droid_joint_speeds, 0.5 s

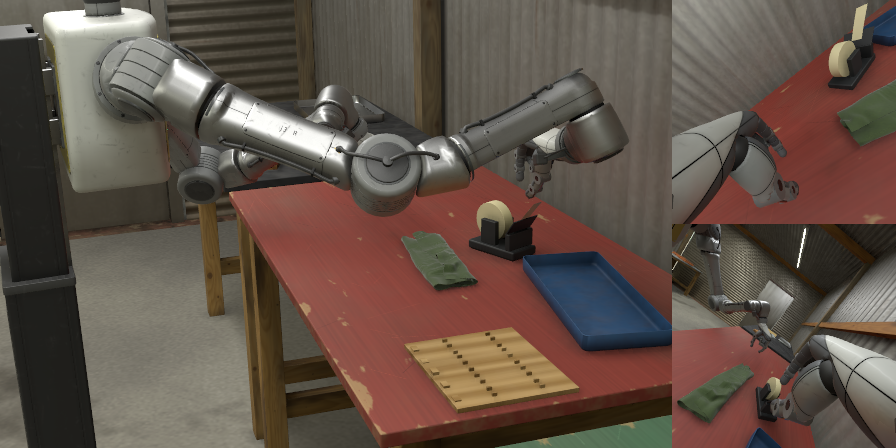R joints 52 40 -8 58 108 -96 -71, 714 -281 212, 1 50 -87, 3 87 50, 13, tips 15 30 135, 16 72 135, 7 47 80, -11 43 71. L joints 25 23 -25 109 14 -87 33, 643 202 76, 0 1 -100, -100 7 0, 24, tips 14 -22 134, 16 -79 135, 7 -47 80, -11 -44 71. Torso joints 751. Base. Camera -140 -1733 680, 31 90 -31, 94 -34 -4

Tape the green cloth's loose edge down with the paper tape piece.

[-0.05, 0.03, 0.02, 0.12, 0.02, 0.02, 0.06, 0.87, 0.000, 0.000, 0.000, 0.000, 0.000, 0.000, 0.000, 0.000, 0.000, 0.000, 0.000, 0.000, -0.02, 0.01, 0.00, 0.06, -0.01, -0.03, 0.01, 0.77, 0.000, 0.000, 0.000, 0.000, 0.000, 0.000, 0.000, 0.000, 0.000, 0.000, 0.000, 0.000, 0.000, 0.146, -0.037, 0.350]
